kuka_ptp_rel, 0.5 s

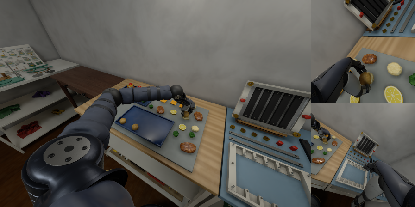R joints 130 51 -74 135 105 -102 86, 334 -152 369, 0 0 -100, 100 0 0, 96, tips 15 -12 123, 21 106 124, 4 106 125, -13 107 122, -28 104 102. L joints 70 51 -75 95 59 -57 31, 622 228 69, 1 0 -100, -96 29 -1, 36, tips 15 -19 124, 24 -70 126, 7 -70 125, -10 -41 59, -21 -41 54. Torso joints 658. Base. Camera 115 56 560, 59 50 -63, 65 -76 0

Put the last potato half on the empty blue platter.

L: PTP_REL {A1 -5.90, A2 19.44, A3 1.39, A4 19.14, A5 7.93, A6 6.54, A7 -11.73}
L: GRIP(21.3)
